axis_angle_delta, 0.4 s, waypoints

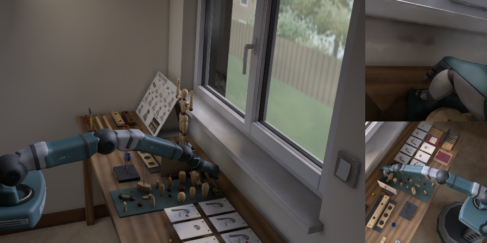R 862 240 23, 18 49 -85, 94 -34 0, 19, tips 16 23 124, 15 70 126, 6 44 74. Base. Camera 342 -1376 1004, 21 90 -39, 98 -21 4

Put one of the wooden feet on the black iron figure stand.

position: -0.1 -2.5 0.1; rotation: -0.02 -0.05 -1.00 1.6; gripper: 2.0; thumb: 0.0 -0.1 0.0; index: 0.0 -0.1 -0.1; middle: 0.0 0.0 0.0
